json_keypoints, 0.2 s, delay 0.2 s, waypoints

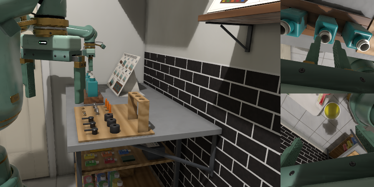R 385 -314 257, -1 0 -100, -94 34 0, 110. L 321 596 193, 2 0 -100, 26 -97 0, 26. Base. Camera 536 -784 375, 6 97 -23, 100 -6 3
{"right": {"points": [385.9, -313.4, 377.0, 446.2, -336.2, 256.8, 324.1, -291.7, 257.3]}, "left": {"points": [318.8, 595.9, 312.9, 326.5, 574.0, 192.9, 314.7, 618.7, 192.9]}, "base": [0.0, 0.0, 0.000]}

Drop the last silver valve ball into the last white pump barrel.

{"right": {"points": [387.0, -313.8, 376.6, 446.5, -336.6, 256.0, 324.4, -292.0, 257.3]}, "left": {"points": [324.0, 512.2, 313.3, 331.3, 488.9, 193.5, 319.5, 533.6, 193.0]}, "base": [0.0, -0.4, -0.001]}
